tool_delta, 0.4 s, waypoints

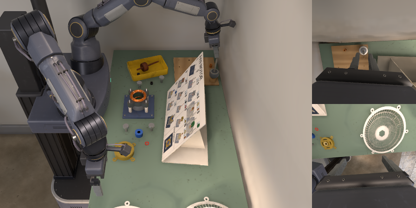R -171 830 485, 0 100 0, 0 0 -100, 110. L 291 898 1189, 25 97 -3, -13 0 -99, 26. Base. Camera 1086, 0 73 69, 100 0 0

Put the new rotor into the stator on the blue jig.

R500500500500500500500 L488499563500500500500 B500500500
